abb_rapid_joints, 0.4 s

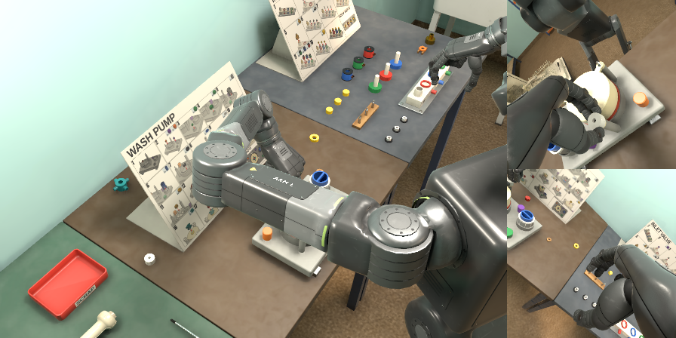R joints 59 64 -38 117 85 -80 6, 420 -250 1143, 0 0 -100, 76 65 0, 62, tips 15 9 124, 24 85 126, 6 85 125, -10 40 66, -22 39 60. L joints 83 35 -102 74 122 -91 -120, 421 193 949, 0 -1 -100, 91 42 0, 17, tips 16 -28 124, 24 -61 126, 6 -60 125, -10 -42 56, -22 -42 51. Torso joints 389. Base. Camera -332 608 1927, 63 -28 -72, -41 -91 1
T_ROB_R: MoveAbsJ [59.1,64.2,-38.4,117.4,84.7,-79.6,6.1], vmax, fine, tool0;
T_ROB_R: g_MoveTo 61.7;
T_ROB_R: Set_thumb [14.6,8.5,124.5];
T_ROB_R: Set_index [24.1,85.2,125.5];
T_ROB_R: Set_middle [6.1,85.3,125.3];
T_ROB_R: Set_ring [-9.9,40.4,65.6];
T_ROB_R: Set_little [-21.5,39.4,59.6];
T_ROB_L: MoveAbsJ [82.9,35.2,-101.7,74.3,121.7,-90.6,-120.4], vmax, fine, tool0;
T_ROB_L: g_MoveTo 17.2;
T_ROB_L: Set_thumb [15.8,-28.4,123.9];
T_ROB_L: Set_index [24.3,-60.8,126.1];
T_ROB_L: Set_middle [5.8,-60.5,125.2];
T_ROB_L: Set_ring [-10.3,-42.0,56.2];
T_ROB_L: Set_little [-22.0,-42.2,51.0];
Set_torso [389.1];
Set_base [0.0,0.0,0.0];

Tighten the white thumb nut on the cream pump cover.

T_ROB_R: MoveAbsJ [58.8,64.3,-38.5,117.4,84.5,-79.2,6.0], vmax, fine, tool0;
T_ROB_R: Set_thumb [14.7,8.2,124.5];
T_ROB_R: Set_index [24.1,85.4,125.6];
T_ROB_R: Set_middle [6.1,85.5,125.3];
T_ROB_R: Set_ring [-9.9,40.7,64.9];
T_ROB_R: Set_little [-21.5,39.5,59.4];
T_ROB_L: MoveAbsJ [85.8,25.0,-107.2,74.9,106.9,-104.1,-154.9], vmax, fine, tool0;
T_ROB_L: g_MoveTo 2.7;
T_ROB_L: Set_thumb [13.9,-36.5,122.3];
T_ROB_L: Set_index [22.7,-52.0,123.4];
T_ROB_L: Set_middle [5.7,-55.5,123.4];
T_ROB_L: Set_ring [-10.3,-43.0,55.2];
T_ROB_L: Set_little [-21.6,-41.8,51.2];
Set_torso [391.2];
Set_base [0.1,-0.1,0.0];
